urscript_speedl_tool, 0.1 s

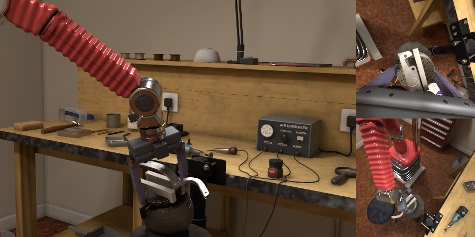R -28 365 1075, 16 95 28, 87 -27 42, 116. Camera 510, 0 16 99, 100 -3 0

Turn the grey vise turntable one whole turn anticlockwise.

speedl(in_tool([0.000, 0.000, 0.000, 0.00, 0.00, 0.00]), a=5)
rq_move(1)
